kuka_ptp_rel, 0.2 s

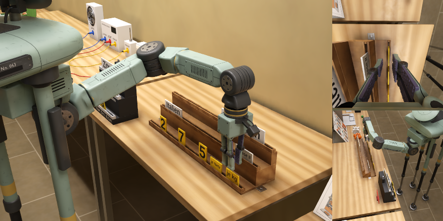R joints 18 107 87 93 73 93 2, 445 -484 890, 0 1 -100, -92 40 0, 24. Torso joints 586. Base. Camera -468 -918 1523, 73 53 -43, 57 -82 -4

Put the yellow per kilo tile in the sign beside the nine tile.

PTP_REL {A1 0.36, A2 -0.30, A3 0.44, A4 0.30, A5 0.30, A6 -0.46, A7 -0.51}
